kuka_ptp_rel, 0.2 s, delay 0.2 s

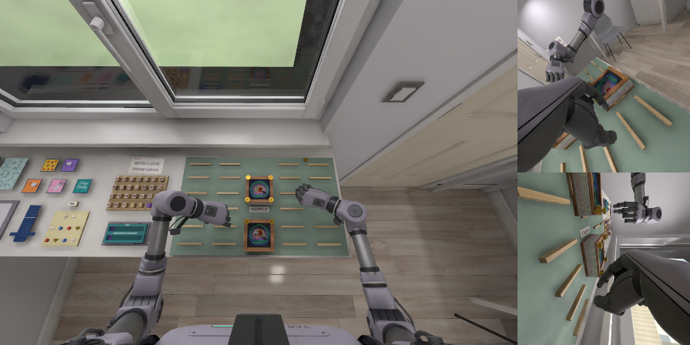R joints -14 22 94 -91 54 38, 422 -185 92, 75 22 -62, -16 98 15, 5, tips 15 32 124, 22 61 126, 5 43 74, -11 40 66, -27 37 59. L joints -8 18 111 -122 102 95, 285 148 108, -1 -4 -100, 18 98 -4, 26, tips 15 -18 125, 23 -74 126, 5 -44 74, -11 -40 66, -27 -38 60. Torso joints 667. Base. Head 0 69. Camera 216 0 814, 36 0 -93, 0 -100 0

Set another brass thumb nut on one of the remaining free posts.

R: PTP_REL {A1 2.96, A2 0.32, A3 -1.88, A4 -2.16, A5 0.91, A6 3.81}
R: GRIP(10.5)
R: SET_thumb({thumb_x -0.1, thumb_y -4.9, thumb_z 0.0})
R: SET_index({index_x -0.4, index_y 4.8, index_z -0.1})
L: GRIP(26.1)
